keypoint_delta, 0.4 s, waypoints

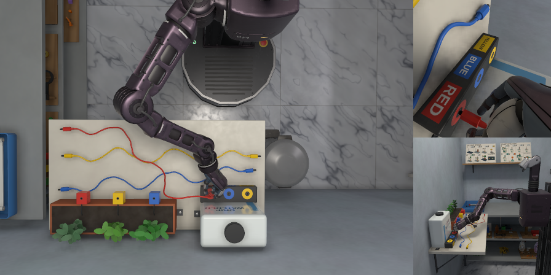R 41 1136 -218, -33 48 -81, 94 6 -34, 12, tips 13 22 104, 12 56 105, 6 37 61, -8 34 55, -18 33 49. Base. Camera 1207, 2 100 -2, 100 -2 0

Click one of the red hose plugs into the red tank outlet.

R503490501498498500490501504t500500500i500500500m500500501r500500500l500500500 B500500500
